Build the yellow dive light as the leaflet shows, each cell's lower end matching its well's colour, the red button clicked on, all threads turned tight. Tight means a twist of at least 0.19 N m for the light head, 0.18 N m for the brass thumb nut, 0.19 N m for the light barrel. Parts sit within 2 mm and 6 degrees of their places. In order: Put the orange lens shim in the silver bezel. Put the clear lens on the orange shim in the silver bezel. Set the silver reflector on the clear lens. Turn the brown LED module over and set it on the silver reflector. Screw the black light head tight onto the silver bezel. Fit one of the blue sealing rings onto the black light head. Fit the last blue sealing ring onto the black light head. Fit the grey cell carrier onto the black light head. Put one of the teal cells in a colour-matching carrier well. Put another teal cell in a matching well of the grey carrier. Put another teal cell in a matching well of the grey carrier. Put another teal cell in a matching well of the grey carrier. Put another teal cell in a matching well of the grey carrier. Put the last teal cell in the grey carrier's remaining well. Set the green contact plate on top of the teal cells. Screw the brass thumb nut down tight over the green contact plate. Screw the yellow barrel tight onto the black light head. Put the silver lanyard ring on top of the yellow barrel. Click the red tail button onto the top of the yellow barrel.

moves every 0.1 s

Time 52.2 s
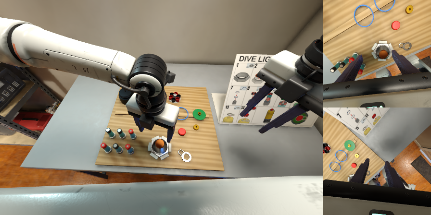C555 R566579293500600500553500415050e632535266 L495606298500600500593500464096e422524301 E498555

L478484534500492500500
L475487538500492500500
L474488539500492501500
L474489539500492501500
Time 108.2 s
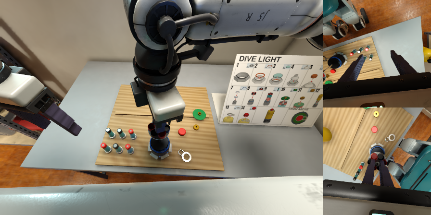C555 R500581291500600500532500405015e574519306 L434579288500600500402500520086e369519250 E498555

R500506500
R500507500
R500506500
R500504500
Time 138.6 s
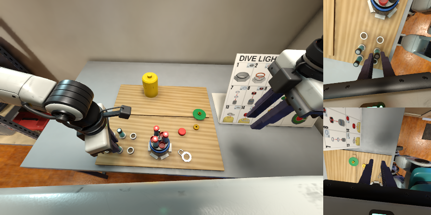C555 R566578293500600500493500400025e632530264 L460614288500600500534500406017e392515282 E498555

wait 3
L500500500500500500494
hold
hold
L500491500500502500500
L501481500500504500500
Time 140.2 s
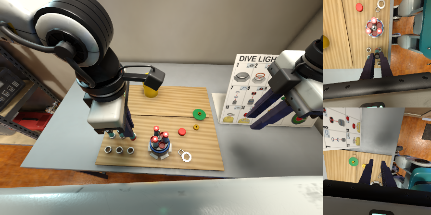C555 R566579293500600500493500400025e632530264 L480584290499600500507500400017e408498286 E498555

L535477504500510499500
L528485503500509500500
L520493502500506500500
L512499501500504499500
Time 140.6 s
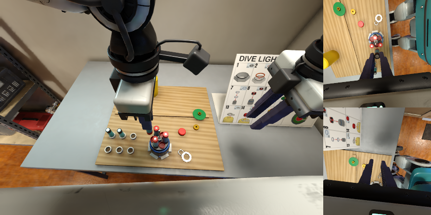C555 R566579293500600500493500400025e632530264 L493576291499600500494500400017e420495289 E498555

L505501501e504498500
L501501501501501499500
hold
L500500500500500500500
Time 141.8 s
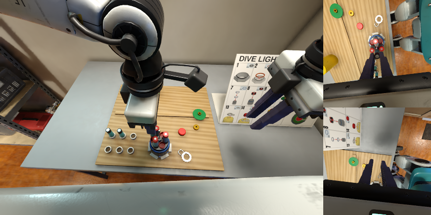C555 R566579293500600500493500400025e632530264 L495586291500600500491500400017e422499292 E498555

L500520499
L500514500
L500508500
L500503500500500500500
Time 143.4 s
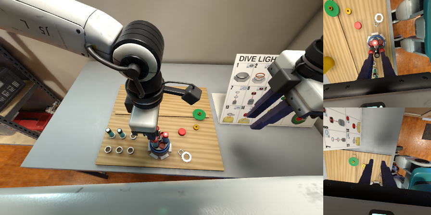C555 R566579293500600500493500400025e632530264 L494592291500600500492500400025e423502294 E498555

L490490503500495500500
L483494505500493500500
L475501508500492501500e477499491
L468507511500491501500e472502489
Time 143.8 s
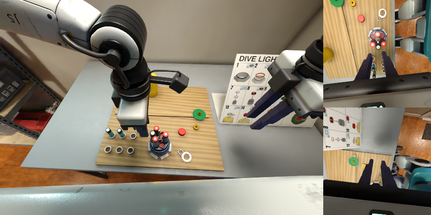C555 R566579293500600500493500400025e632530264 L487590294500600500502500400032e415500291 E498555

L463512512500490500500e467508488
L461516512500490500500e466510487
L463520512500491500500
L466521511500491501500
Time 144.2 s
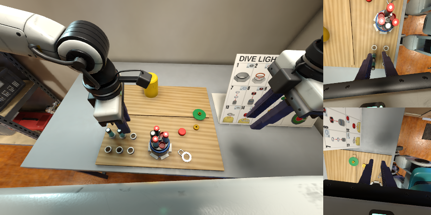C555 R566579293500600500493500400025e633530264 L471597299501600500517500401032e400505285 E498555

L472521509500491501500
L480521507500493500500
L489519504500495500500
L495515502500496501500
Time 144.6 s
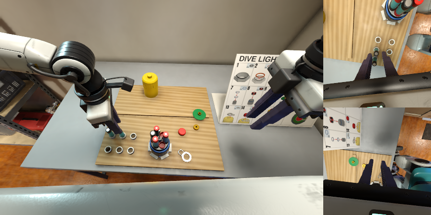C555 R566579293500600500493500400025e633530264 L461606302501600499528499404032e394511282 E498555

L498508501
hold
hold
hold
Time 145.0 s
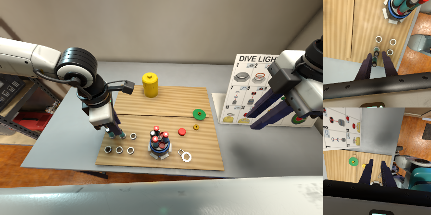C555 R566579293500600500493500400025e632530264 L461608302500600500530500404032e394512283 E498555

L500504501
L499509501
L499512501
L499513500
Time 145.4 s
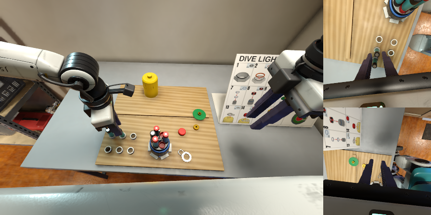C555 R566579293500600500493500400025e632530264 L460611302500600500530500404032e394514284 E498555

L500510500
L500506500
L500503500
hold
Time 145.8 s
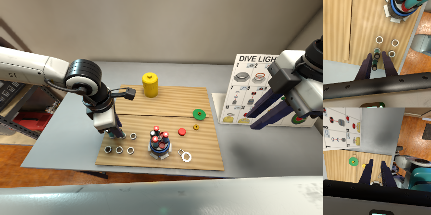C555 R566579293500600500493500400025e632530264 L460614303500600500530500404032e395515285 E498555

hold
L500500500501499500480
hold
L500500500500500500500
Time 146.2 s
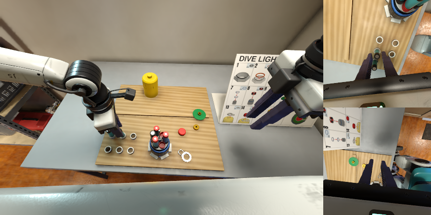C555 R566579293500600500493500400025e632530264 L460614303500600501530501405020e395515285 E498555

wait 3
L500500500500500500494
hold
hold
L500491500500498500500e499493497
L501481500500495500500e499488495
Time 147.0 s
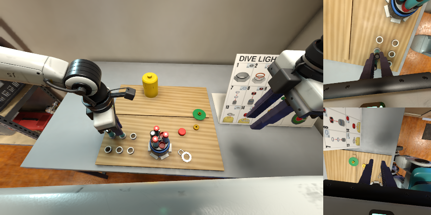C555 R566579293500600500493500400025e632530264 L460613302500600500531500405017e395514284 E498555

L507472499500493500500e503484496
L513466498500491500500e507481498
L521463497500489500500e514479501
L529462495499489500500e520477504
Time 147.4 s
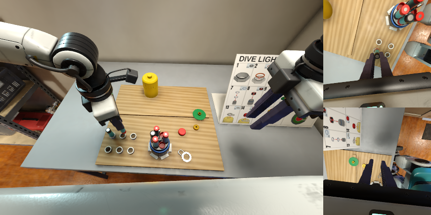C555 R566579293500600500493500400025e632530264 L466599302500600501544501410017e398506283 E498555

L534463494499489500500
L536464494500488500500
L536464494500488500500
L537464494500488499500
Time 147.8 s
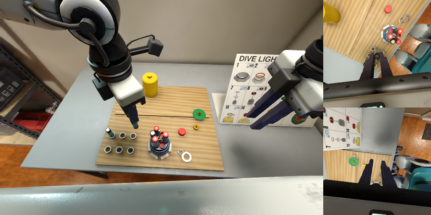C555 R566579293500600500493500400025e632530264 L482582299499600500560501420017e410496286 E498555

L537465494500488499500
L536467494500488500500
L532476494500488500500e530482497
L526488495500488500500e525487497
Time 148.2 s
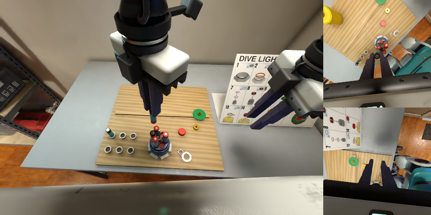C555 R566579293500600500493500400025e632530264 L497568296499600500574501433017e425487285 E498555

L518504497500489499500e518495500
L510517499500490499500
L504521500500493499500
L502520500500495500500
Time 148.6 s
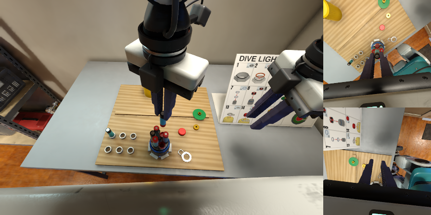C555 R566579293500600500493500400025e632530264 L503573295500600500583500444017e431487286 E498555

L500512500
hold
hold
hold
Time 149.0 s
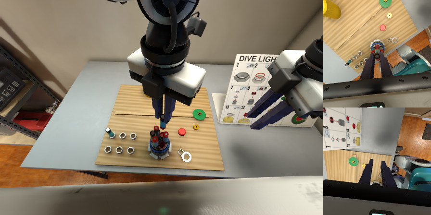C555 R566579293500600500493500400025e632530264 L503576295500600500584500446017e432487287 E498555

L500501500
L500504500
L500509499
L500514499
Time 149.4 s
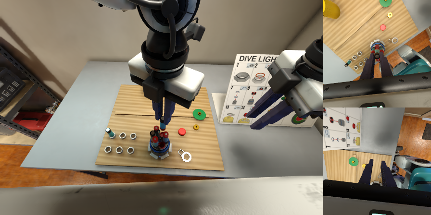C555 R566579293500600500493500400025e632530264 L503579295500600500584500446017e432488287 E498555

L500520500
L500524500500500499500
L500524500
L500520500
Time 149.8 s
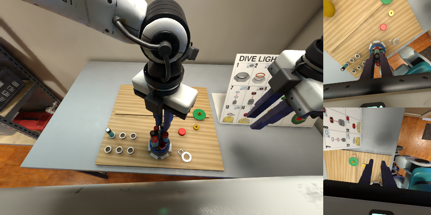C555 R566579293500600500493500400025e632530264 L503589295500600500584500446017e433492290 E498555

L500514500
L500508500
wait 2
L500500500
hold
L500500500500500500510
L500500500500500500508
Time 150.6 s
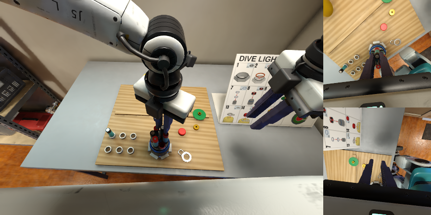C555 R566579293500600500493500400025e632530264 L503593295500600500584500446017e434494292 E498555

hold
hold
hold
hold
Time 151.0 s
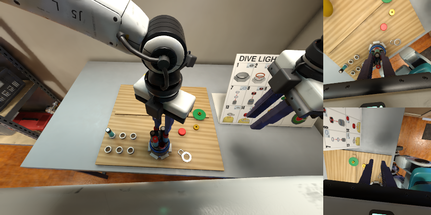C555 R566579293500600500493500400025e632530264 L503593295500600500584500446025e434494292 E498555

hold
hold
L500492500
L500483500
L497478501
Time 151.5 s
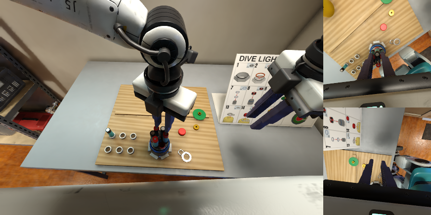C555 R566579293500600500493500400025e632530264 L503589295500600500584500446025e433492291 E498555

L492478501500500500507
L484484502
L476493503
L467505505e472501493
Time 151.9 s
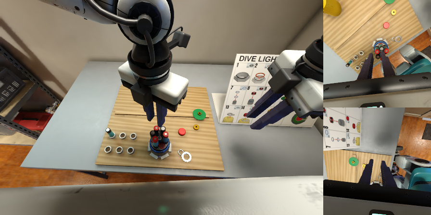C555 R566579293500600500493500400025e632530264 L496582296501600500584500446032e425490287 E498555

L461515506
L458520506
L458521506
L458521506500500501500
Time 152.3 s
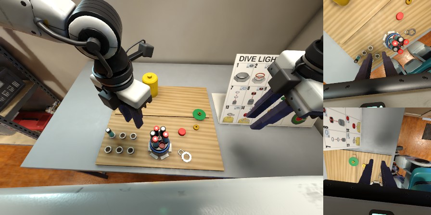C555 R566579293500600500493500400025e633530264 L478590299501600500584499446032e409495284 E498555

L458521506
L458521506e469514486
L459521505
L465521505e471522487
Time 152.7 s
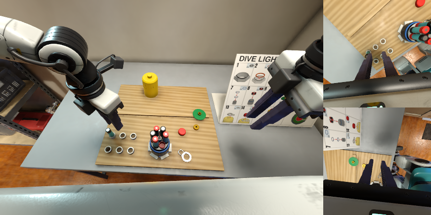C555 R566579293500600500493500400025e632530264 L459599301501600500584499446032e394502278 E498555

L471520504e476525491
L480517503e483522494
L489513502e489518497
L495507501e496511500
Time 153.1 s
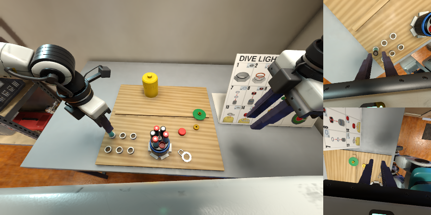C555 R566579293500600500493500400025e632530264 L450607303500600500584500446032e386512275 E498555

hold
hold
hold
L500505500
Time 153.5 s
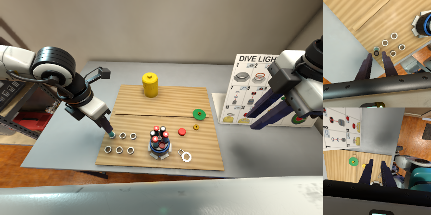C555 R566579293500600500493500400025e632530264 L449608303500600500584500446032e385513275 E498555

L499510500
L499512501
L499512501
L500510500
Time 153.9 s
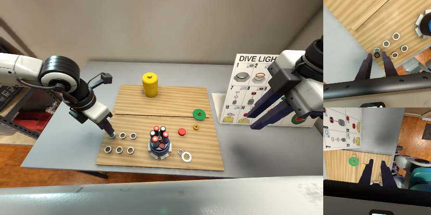C555 R566579293500600500493500400025e632530264 L449613303500600500584500446032e386515276 E498555

L500507500
hold
hold
L500500500500500500480
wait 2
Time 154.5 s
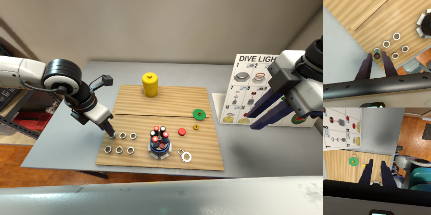C555 R566579293500600500493500400025e632530264 L449614303500600500584500446031e386516277 E498555

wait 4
L500500500500500500494
hold
hold
L501492500500498500500
